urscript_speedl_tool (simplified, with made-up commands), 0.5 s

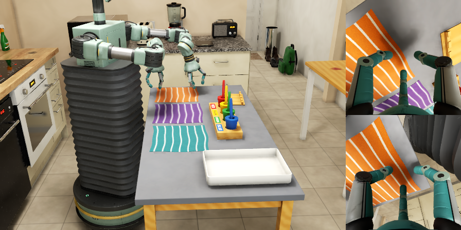R -114 678 1964, 0 100 0, -51 0 86, 53, tips 0 -35 146, 30 17 146, -30 17 146. L 121 675 1959, 26 97 1, 97 -26 1, 54, tips 0 35 146, 30 -18 147, -30 -17 147. Base. Camera 739, -1 41 91, 100 3 0

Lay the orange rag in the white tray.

right: speedl(in_tool([0.002, 0.000, 0.021, 0.00, 0.00, -0.02]), a=5)
right: rq_move(159)
right: set_thumb([0.000, 0.000, 0.000])
right: set_index([0.000, 0.000, 0.000])
right: set_middle([0.000, 0.000, 0.000])
left: speedl(in_tool([0.002, -0.004, 0.021, 0.00, 0.00, 0.00]), a=5)
left: rq_move(159)
left: set_thumb([0.000, 0.000, 0.000])
left: set_index([0.000, 0.000, 0.000])
left: set_middle([0.000, 0.000, 0.000])
set_base([0.000, 0.000, 0.000])
